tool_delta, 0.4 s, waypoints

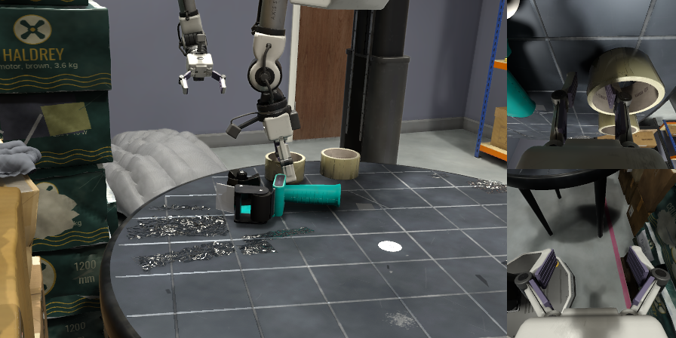R -127 322 1612, 22 54 -81, -97 0 -26, 96. L 86 402 1163, 26 97 0, -10 3 99, 40. Camera 1149, 1 32 95, 100 -3 0

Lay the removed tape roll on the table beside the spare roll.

R500500500 L492499471500500500500
